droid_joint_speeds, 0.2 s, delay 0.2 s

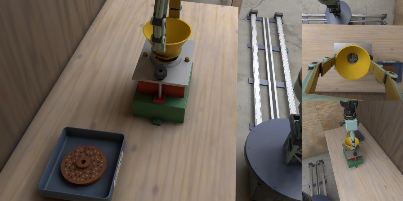R joints -24 28 114 0 39 32, 640 276 1070, 0 0 -100, 13 99 0, 133. Torso joints 164. Camera 543 1009 1555, 13 -69 -72, -98 -19 1

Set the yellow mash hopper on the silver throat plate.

[0.00, 0.04, 0.02, 0.00, -0.07, 0.00, 0.26, 0.000]
